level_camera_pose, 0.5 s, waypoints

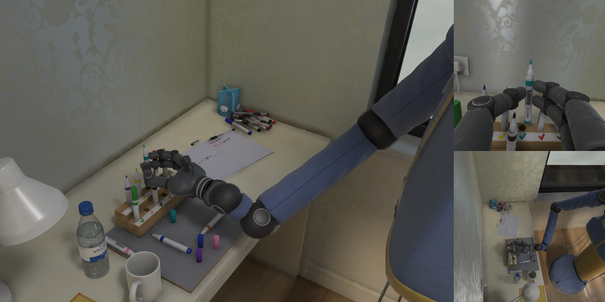R -189 761 1064, -79 5 60, 60 -7 80, 9, tips 0 -17 176, 15 15 178, -15 15 178. Base. Camera 922, 2 56 83, 100 -3 0
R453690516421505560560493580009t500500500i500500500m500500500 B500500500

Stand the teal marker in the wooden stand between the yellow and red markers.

R452693516422502562562500578000t500505498i500497499m500496499
